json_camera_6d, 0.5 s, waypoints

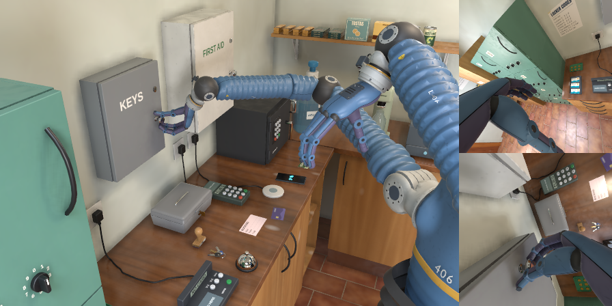R -259 -123 1554, -96 17 20, 26 77 59, 38, tips 15 7 144, 23 60 142, 6 60 142, -10 55 138. L 218 -1 842, 1 88 47, 94 -16 29, 116, tips 15 27 139, 23 -111 142, 6 -111 142, -11 -111 137. Camera 1092, -1 -88 -47
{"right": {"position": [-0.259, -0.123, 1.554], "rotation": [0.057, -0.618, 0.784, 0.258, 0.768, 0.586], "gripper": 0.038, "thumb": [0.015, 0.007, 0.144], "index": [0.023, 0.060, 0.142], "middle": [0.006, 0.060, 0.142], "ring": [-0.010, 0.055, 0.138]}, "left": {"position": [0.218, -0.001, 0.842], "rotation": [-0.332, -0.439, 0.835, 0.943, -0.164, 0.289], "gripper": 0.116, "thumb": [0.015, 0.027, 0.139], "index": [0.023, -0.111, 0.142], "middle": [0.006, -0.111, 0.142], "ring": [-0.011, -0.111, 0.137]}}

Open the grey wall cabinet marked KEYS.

{"right": {"position": [-0.205, -0.101, 1.514], "rotation": [0.270, -0.601, 0.752, 0.290, 0.796, 0.532], "gripper": 0.016, "thumb": [0.016, 0.045, 0.144], "index": [0.020, 0.040, 0.133], "middle": [0.006, 0.047, 0.137], "ring": [-0.010, 0.054, 0.138]}, "left": {"position": [0.219, 0.000, 0.841], "rotation": [-0.332, -0.441, 0.834, 0.943, -0.163, 0.289], "gripper": 0.116, "thumb": [0.015, 0.027, 0.139], "index": [0.023, -0.111, 0.142], "middle": [0.006, -0.111, 0.142], "ring": [-0.011, -0.111, 0.137]}}
